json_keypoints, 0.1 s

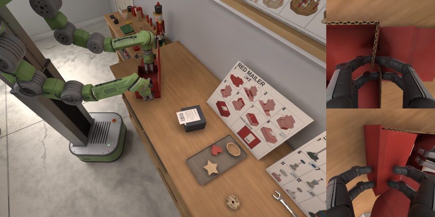R 572 -23 62, 19 52 -84, -13 86 50, 40, tips 19 -25 130, 18 31 125, -18 22 129, -18 -21 129. L 556 198 26, 1 0 -100, 1 100 0, 0, tips 19 -6 131, 18 -20 139, -18 -7 130, -18 8 129. Base. Camera 699 -711 870, -4 56 -82, 100 3 -4
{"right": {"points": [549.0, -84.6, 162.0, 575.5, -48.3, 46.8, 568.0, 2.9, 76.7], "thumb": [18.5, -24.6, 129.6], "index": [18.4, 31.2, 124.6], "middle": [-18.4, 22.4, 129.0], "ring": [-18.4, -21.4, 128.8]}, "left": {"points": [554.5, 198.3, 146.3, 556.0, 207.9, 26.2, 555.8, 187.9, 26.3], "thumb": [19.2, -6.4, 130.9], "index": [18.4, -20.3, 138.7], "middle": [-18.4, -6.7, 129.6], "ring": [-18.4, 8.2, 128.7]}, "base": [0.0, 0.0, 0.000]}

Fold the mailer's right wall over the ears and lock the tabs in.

{"right": {"points": [549.3, -84.0, 152.8, 574.9, -42.7, 40.9, 569.3, -4.0, 62.8], "thumb": [18.5, -24.6, 129.0], "index": [18.4, 21.2, 128.2], "middle": [-18.4, 21.4, 128.9], "ring": [-18.4, -21.1, 128.0]}, "left": {"points": [552.9, 197.6, 136.2, 552.7, 207.5, 16.2, 552.5, 187.5, 16.2], "thumb": [19.2, -19.3, 119.2], "index": [18.4, 2.4, 130.0], "middle": [-18.4, 17.7, 111.4], "ring": [-18.4, -16.2, 112.4]}, "base": [-0.1, 0.0, 0.000]}
